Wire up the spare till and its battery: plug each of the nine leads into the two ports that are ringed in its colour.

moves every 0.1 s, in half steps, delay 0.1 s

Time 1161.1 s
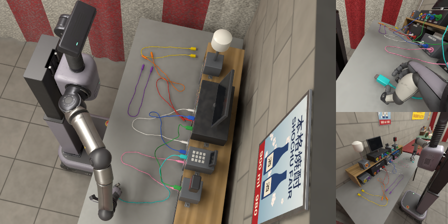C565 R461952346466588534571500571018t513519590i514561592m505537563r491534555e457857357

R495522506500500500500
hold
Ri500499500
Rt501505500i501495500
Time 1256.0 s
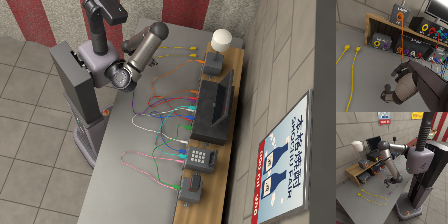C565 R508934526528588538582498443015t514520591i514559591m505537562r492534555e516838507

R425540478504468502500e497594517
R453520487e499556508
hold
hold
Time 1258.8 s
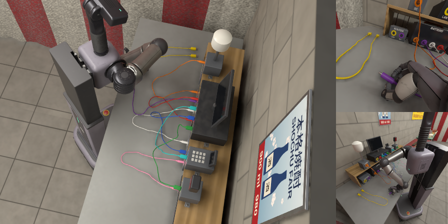C565 R496955530521584550592500462009t515524590i515554591m505537562r492534555e517871509

Rt499502501i500496501
Rt499502500i500495500
Rt499503500i500495500
Rt499503500i500495500
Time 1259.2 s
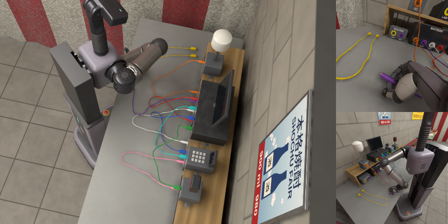C565 R496955530522584550592499461005t515526590i515550592m505537562r492534555e517871509

Rt499500500i500499500
Rt500504498i501495498m500500499r500500499
Rt500509496i502492495m500500497r500500497
Rt500510496i502490495
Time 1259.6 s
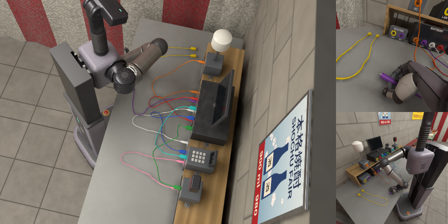C565 R496955530522584550592499461003t515526590i515548591m505537562r492534555e517871509

Rm500500497
Rm500500497r500500498
Rr500500498
Rm500500497r500500498
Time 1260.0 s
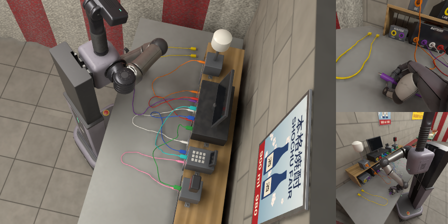C565 R496955530521584550592500462002t515527590i516547591m505537557r492534552e517871509

hold
Rt500510496m500500498r500500498
R498498501t501512495i502489494m500500498
R498482501t502519490i503483488m500501498r500501498
R501460502t503522487i505480485
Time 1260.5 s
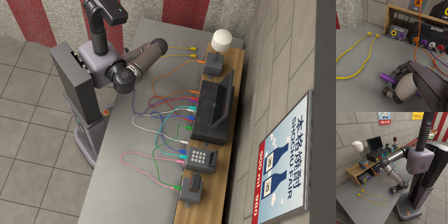C565 R496955530521584550592500462002t515527590i516547591m505537555r492534550e517871509

R511440502500508500500t502521488i504481487m500501499r500501498
R527432503500522500500t501516491i503485490m500501499
R561438510498548501500t501512495i502489494m500501498r500501498
R596448517498574501500t502510495i502490494m500500499e544454468
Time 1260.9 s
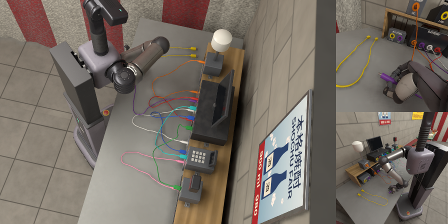C565 R498948530523584549591500458002t515528590i516547591m505538553r492535548e520866508

R623458519497596502500r500501499e548462460
R638464516497606502500
R642474505500610503500e536472461
R646484490500612503500e536486461
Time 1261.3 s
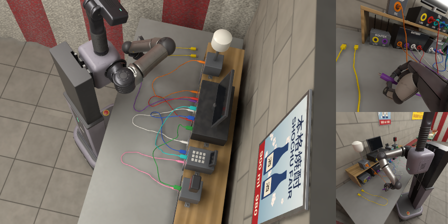C565 R518940532543585530558499419002t515528590i515547592m505538552r492536546e529859500

R648490479501610504500
R646496473501604504500
R637506464502586503500
R627516457501564502500t502513494i503487492r500500501
